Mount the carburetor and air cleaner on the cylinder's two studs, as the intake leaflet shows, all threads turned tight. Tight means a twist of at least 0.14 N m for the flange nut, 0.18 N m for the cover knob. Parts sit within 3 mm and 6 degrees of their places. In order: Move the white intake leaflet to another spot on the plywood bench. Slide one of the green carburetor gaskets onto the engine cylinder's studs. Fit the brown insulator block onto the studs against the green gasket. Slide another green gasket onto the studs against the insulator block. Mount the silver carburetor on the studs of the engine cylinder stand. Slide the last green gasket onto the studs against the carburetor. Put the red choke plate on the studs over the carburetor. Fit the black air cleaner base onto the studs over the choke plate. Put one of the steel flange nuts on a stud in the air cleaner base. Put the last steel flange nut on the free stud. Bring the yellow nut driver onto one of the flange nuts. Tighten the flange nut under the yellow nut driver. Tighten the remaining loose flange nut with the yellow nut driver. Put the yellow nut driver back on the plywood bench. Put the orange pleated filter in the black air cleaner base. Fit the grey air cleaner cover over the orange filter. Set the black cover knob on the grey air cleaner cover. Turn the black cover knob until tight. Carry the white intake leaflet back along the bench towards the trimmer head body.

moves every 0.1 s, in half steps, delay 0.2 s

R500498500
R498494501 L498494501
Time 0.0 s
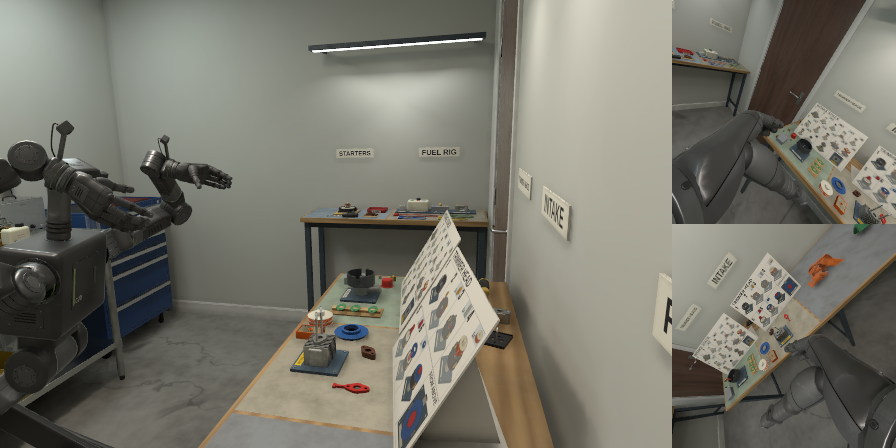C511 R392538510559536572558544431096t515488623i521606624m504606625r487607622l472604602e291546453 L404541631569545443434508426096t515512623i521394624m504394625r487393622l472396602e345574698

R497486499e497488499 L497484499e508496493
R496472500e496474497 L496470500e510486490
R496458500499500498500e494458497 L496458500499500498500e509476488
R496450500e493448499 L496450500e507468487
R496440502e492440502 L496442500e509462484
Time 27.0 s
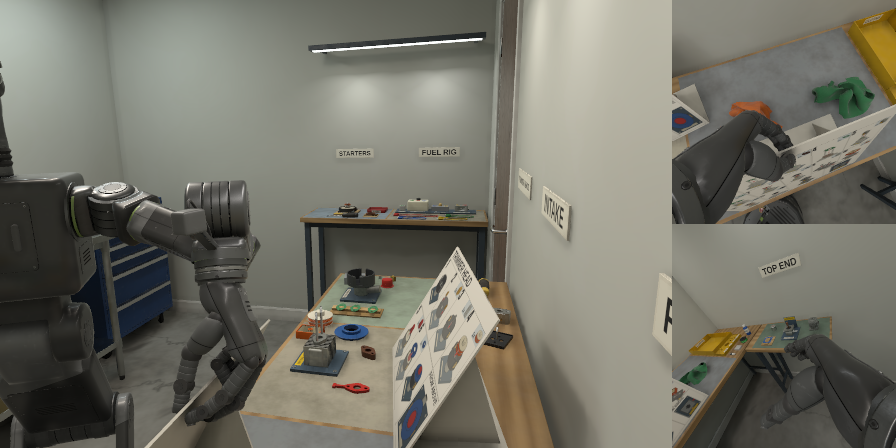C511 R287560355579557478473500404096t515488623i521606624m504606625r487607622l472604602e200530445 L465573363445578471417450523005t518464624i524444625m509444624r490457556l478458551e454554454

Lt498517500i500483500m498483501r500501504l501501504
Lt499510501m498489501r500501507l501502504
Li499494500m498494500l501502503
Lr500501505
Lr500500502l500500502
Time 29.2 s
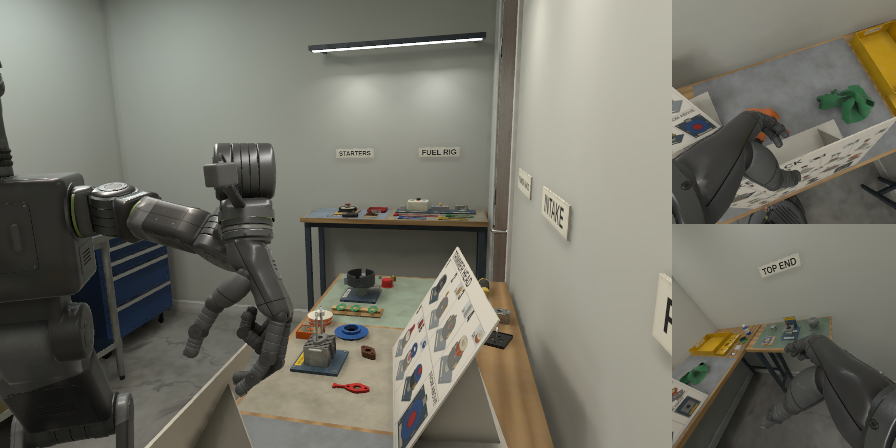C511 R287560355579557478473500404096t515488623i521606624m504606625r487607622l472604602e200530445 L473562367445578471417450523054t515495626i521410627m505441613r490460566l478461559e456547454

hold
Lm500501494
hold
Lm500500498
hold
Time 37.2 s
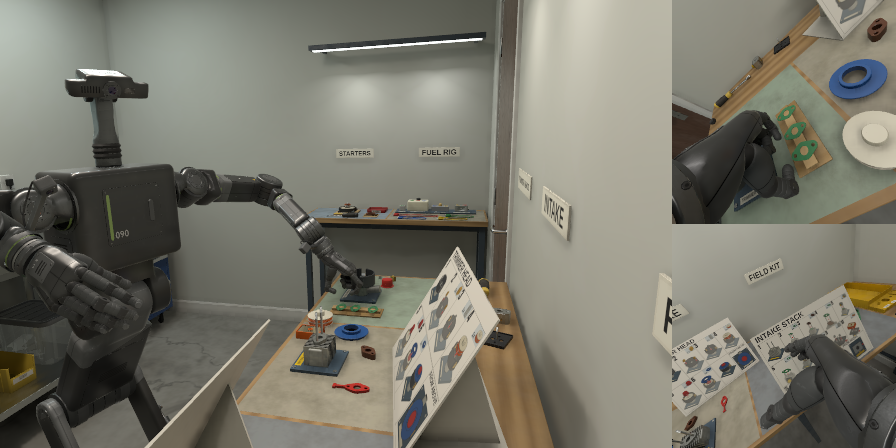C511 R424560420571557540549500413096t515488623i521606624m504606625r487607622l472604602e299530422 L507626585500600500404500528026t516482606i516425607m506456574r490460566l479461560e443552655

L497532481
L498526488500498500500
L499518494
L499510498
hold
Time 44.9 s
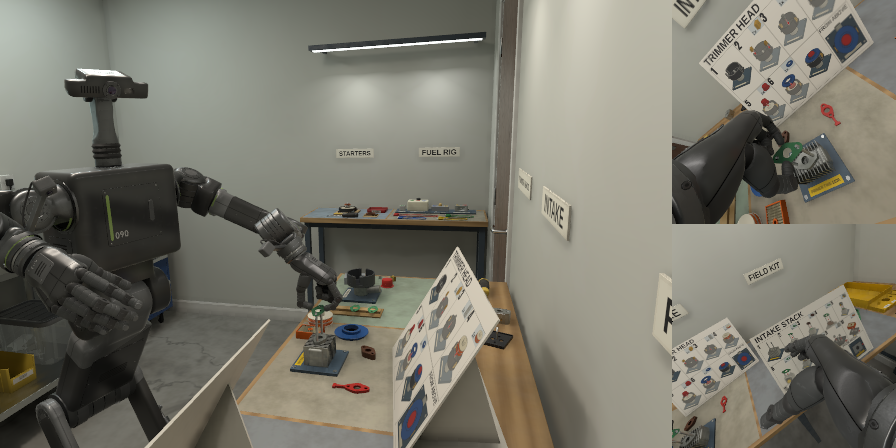C511 R424561419571557540549500413096t515488623i521606624m504606625r487607622l472604602e299530422 L493604504501600499403502523016t516477607i518435608m506456566r490458559l479459553e467576587

L501532502
L501532502
L499522503i500503498
L499510503t500499500i500501500
Lt500501500i500499500
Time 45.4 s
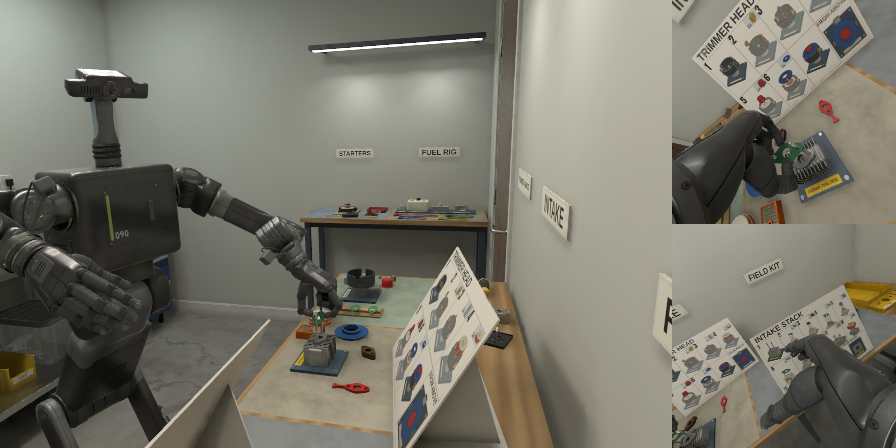C511 R424561419571557540549500413096t515488623i521606624m504606625r487607622l472604602e299530422 L494609504501600499403502523016t516477607i518435608m506456565r490458559l479459553e466578588

Lt500502500i500498500
Lt500503500i500497500
Lt500503500i500497500
L498506505t499505500i499493500m500500503r500500501l500500501
Lt499506500i498491499m500499505r500502503l500502503
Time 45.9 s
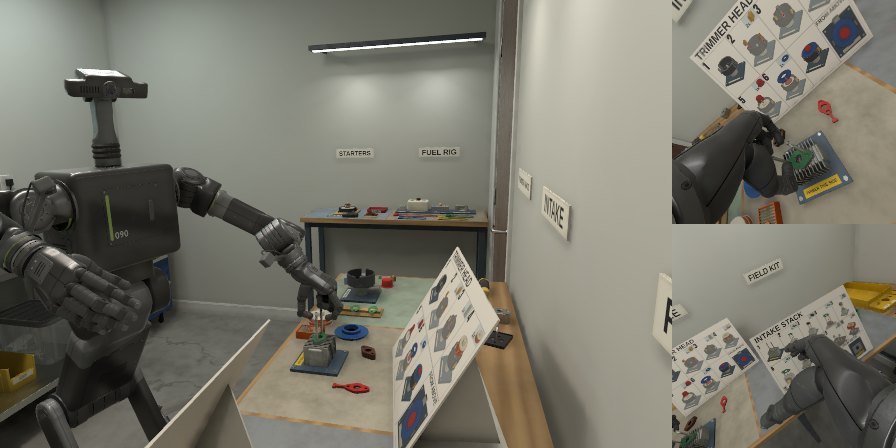C511 R424561419571557540549500413096t515488623i521606624m504606625r487607622l472604602e299530422 L493610503502600499403502524019t516479607i518433608m506456564r490458559l479459553e466578588

Lt500503500m500501509r500502504l500501504
Lt500500499m500500508l500501504
L501504506t501499499i500499500m500499509r500501503l501501502
L502494508m500498509r500500502l500500502
L503480510m499499508r500500502e508486502
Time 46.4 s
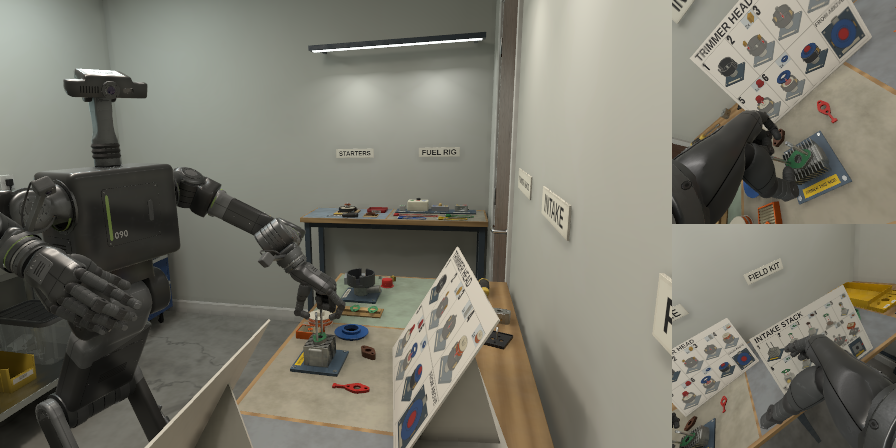C511 R423561419571557540549500413096t515488623i521606624m504606625r487607622l472604602e299530422 L493609503502600499403502524028t516483607i516424607m507456570r490460563l479461558e466578588

L503460510498500501500m499500507l500500501
L505444509498504501500m499501505r500500501
L508432510495512503500m500501498
L518426515490520503500m501501495
L523430521485528506500
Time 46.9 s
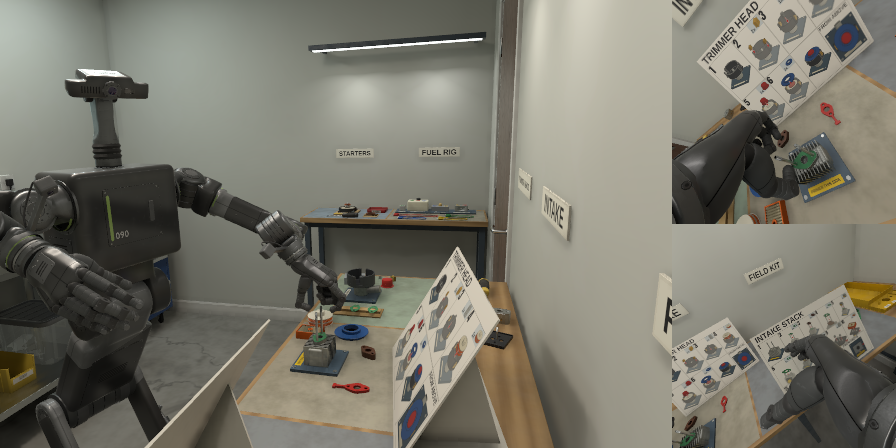C511 R424560420571557541549500413096t515488623i521606624m504606625r487607622l472604602e299530422 L494602504501600498403501525028t516483606i516424608m505456580r490460565l479461559e468574589

L530434525483532507500
L528438526484532509500m500500499
L530438525484532509500
L529438523484532509500
L528442521486530508500
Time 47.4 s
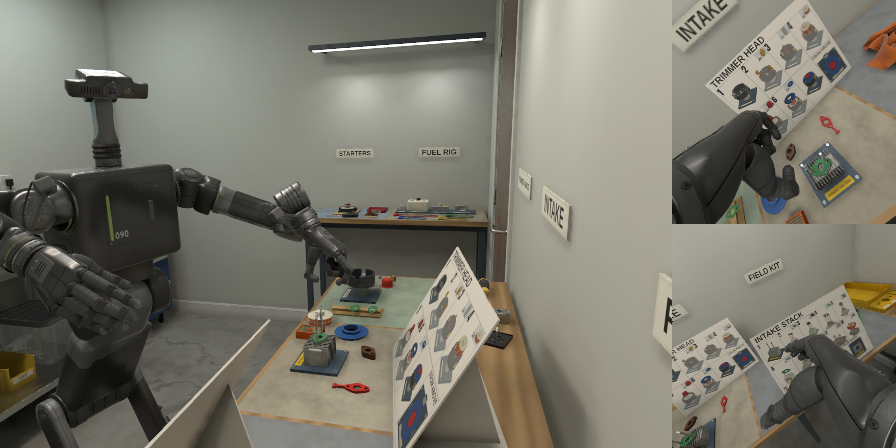C511 R424560420571557540549500413096t515488623i521606624m504606625r487607622l472604602e299530422 L499586508494599488411500546028t516483606i516424608m506456574r490460565l479461559e470568599

L518460515491520505500
hold
hold
hold
hold
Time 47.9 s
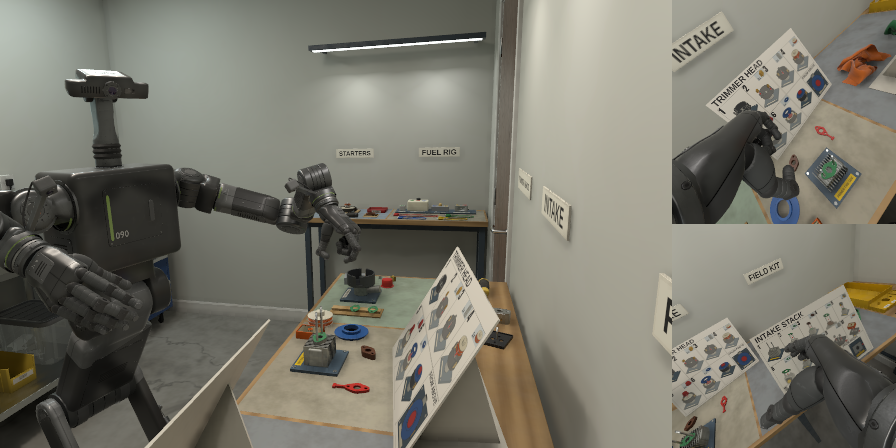C511 R424560419571557540549500413096t515488623i521606624m504606625r487607622l472604602e299530422 L503577511487598482421501561028t516483606i516424608m506456574r490460565l479461559e470565603

hold
L499500503
hold
L499500503
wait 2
Lt500500501i500499502
Lt501504508i498493510
Lt502513515i498482516
Lt498523516i499477514
Lt498524509i501483507
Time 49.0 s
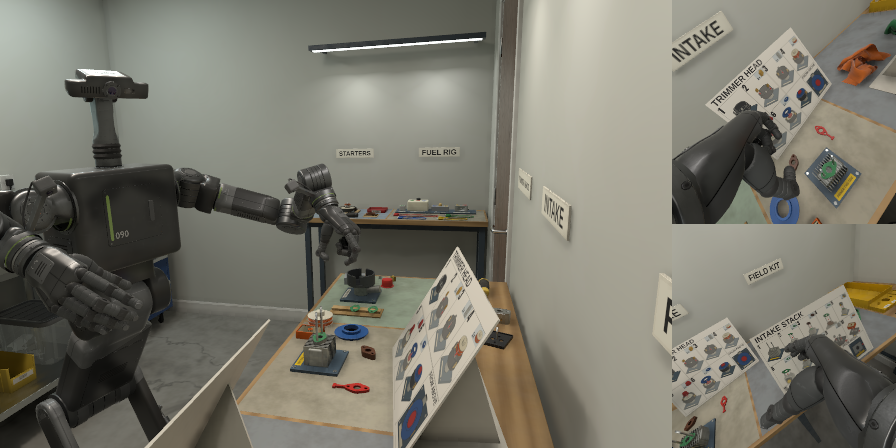C511 R424561419571557540549500413096t515488623i521606624m504606625r487607622l472604602e299530422 L503578511487598482420501561036t517487614i514415618m506456574r490460565l479461559e470566603

Lt498516502i501492501
Lt500508499i501496499
Lt500503499
hold
hold
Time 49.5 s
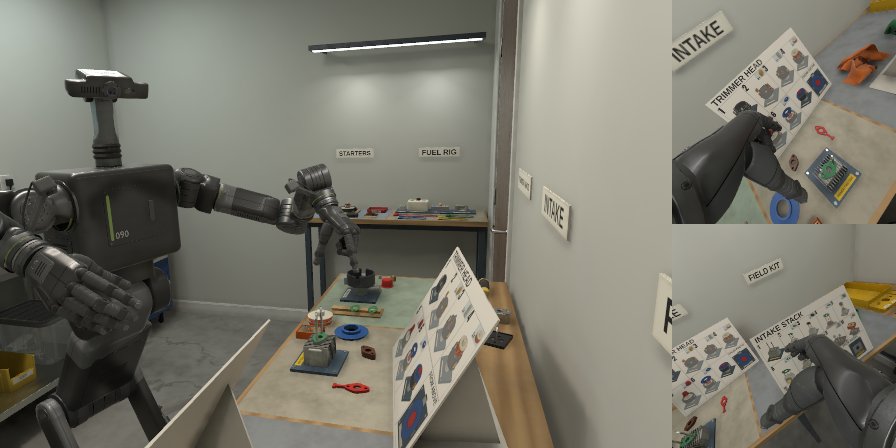C511 R424561419571557540549500413096t515488623i521606624m504606625r487607622l472604602e299530422 L503578511487598482420501561070t516511623i515396624m506456574r490460565l479461559e470566603

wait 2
B501500500
B509503500
B522508501
L505502502501502502500 B534513501
B538514502
B532512502
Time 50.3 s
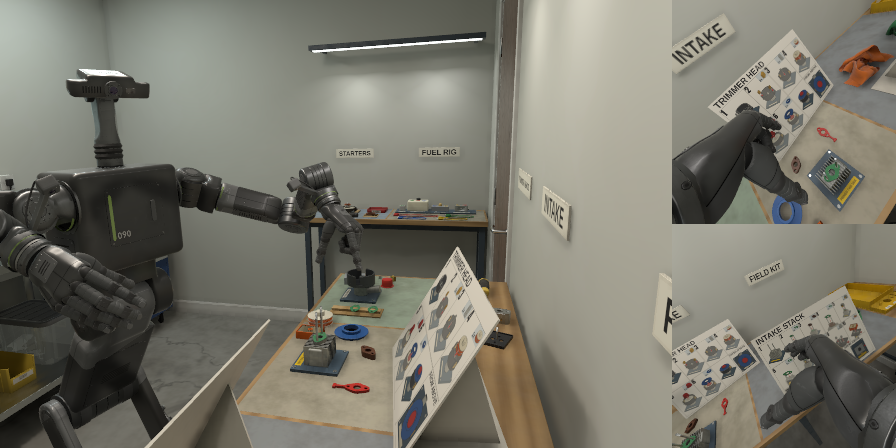C511 R430560419572557540549500413096t515488623i521606624m504606625r487607622l472604602e307531420 L509577510488598482420501561072t515512623i515395624m506456574r490460565l479461559e478566602

L500498500 B518506501
hold
hold
hold
hold
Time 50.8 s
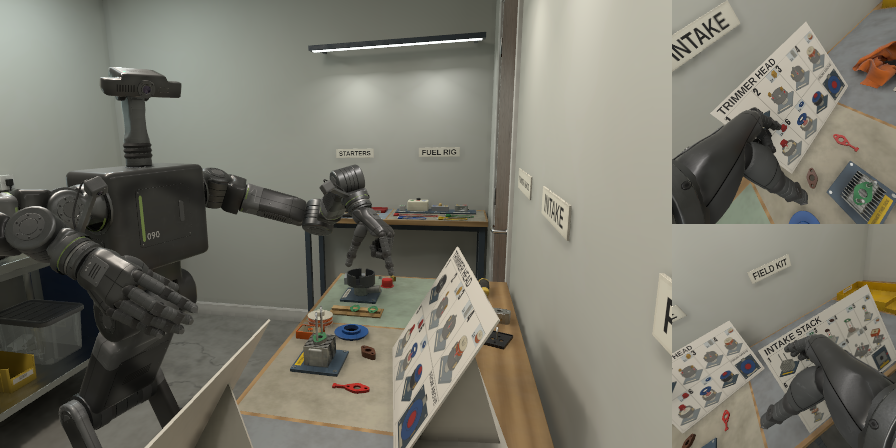C511 R442560417571557541550500413096t515488623i521606624m504606625r487607622l472604602e316528419 L520577509487598483421500561072t515512623i515395624m506456574r490460565l479461559e487565601

hold
hold
hold
hold
hold
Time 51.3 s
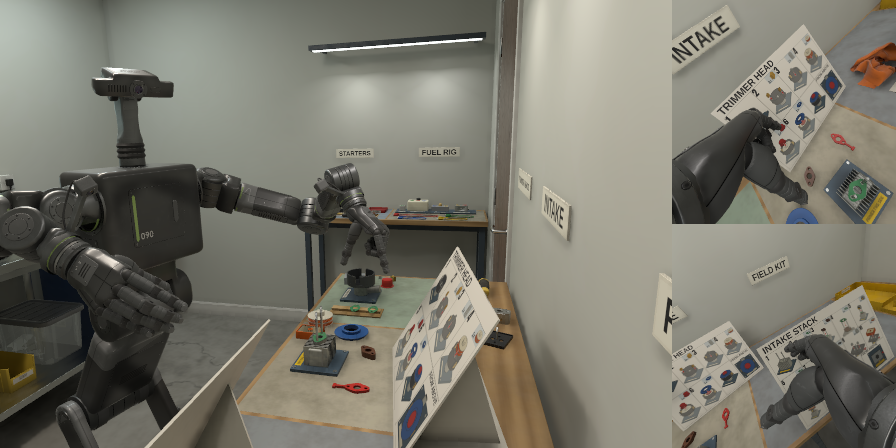C511 R442561416571557541550501413096t515488623i521606624m504606625r487607622l472604602e316530419 L521578508486598483421500561072t515512623i515395624m506456574r490460565l479461559e487565600

hold
hold
L511538508496510505500t500491501i500504501
L522576515490522508500t500485501i500510501
L531608524488530511500t500484501i500511501
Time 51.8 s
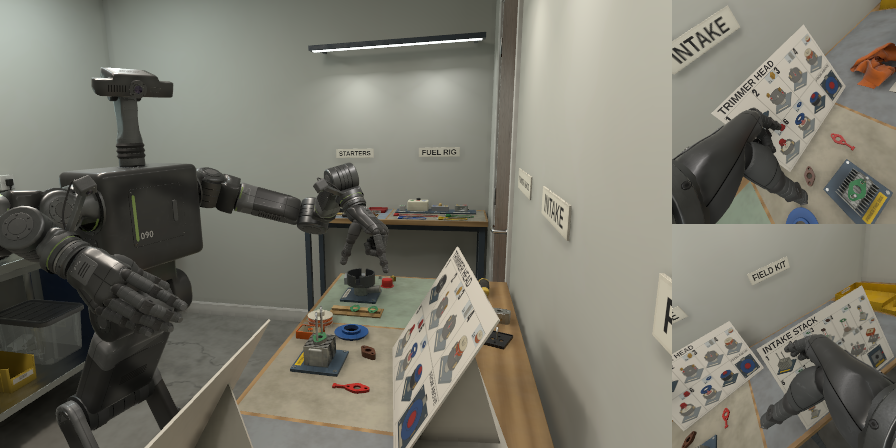C511 R441560417571557541550500413096t515488623i521606624m504606625r487607622l472604602e316530419 L520579509486597482422500562069t515511623i515396624m506456574r490460565l479461559e486566600

L534612525486532512500t500492500i500513500
L533616523486534512500t500494500i500506500
L531614519488532511500i500506500
L527610517490530510500t500493500i500504500m500500499
L518602513492526511500t499499500i499502500m499500500
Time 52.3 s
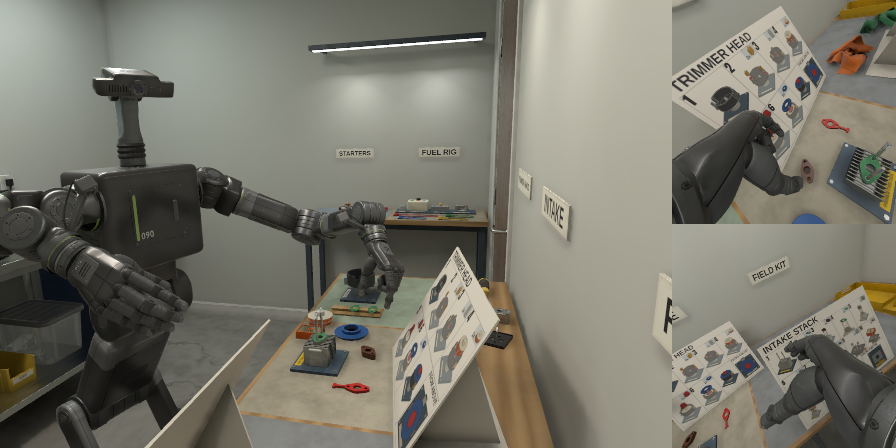C511 R441560417571557541550500413096t515488623i521606624m504606625r487607622l472604602e316530419 L527605513471593479440500580045t516494624i515411625m506456574r490460565l479461559e481577604

L502582504495518507500m500500501
L486560496497510504500m500500501
L485532494
hold
hold
